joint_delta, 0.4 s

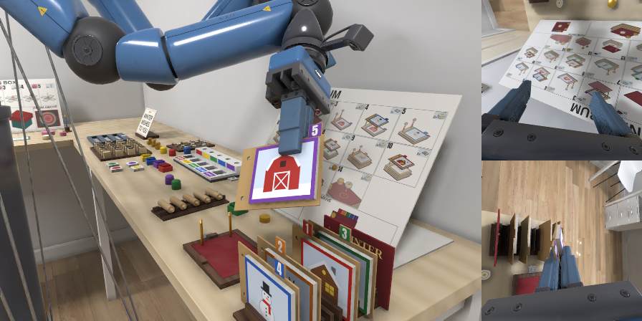R joints -13 37 67 -42 -112 -152, 620 -238 216, -5 -65 -76, -47 -65 60, 7. L joints -13 29 102 4 -100 47, 648 72 299, 49 -18 -85, -42 81 -41, 94. Torso joints 794. Base. Camera 632 -674 317, -18 95 -26, 98 18 -2

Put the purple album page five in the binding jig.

R396456443274529459499 L488503499493495503500 B500500500
